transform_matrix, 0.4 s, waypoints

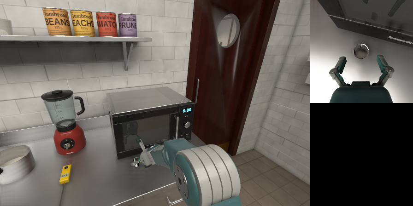R 608 296 940, 50 51 -70, 71 -70 1, 70. Base. Head 5 23. Camera 34 163 1519, 92 7 -39, 8 -100 0
matrix: 0.488 0.714 0.501 0.608 0.505 -0.700 0.506 0.296 0.712 0.006 -0.702 0.940; gripper: 0.070
base: 0.000 0.000 0.000
head: 0.079 0.396

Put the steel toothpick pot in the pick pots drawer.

matrix: 0.489 0.717 0.496 0.619 0.510 -0.697 0.505 0.308 0.708 0.006 -0.706 0.918
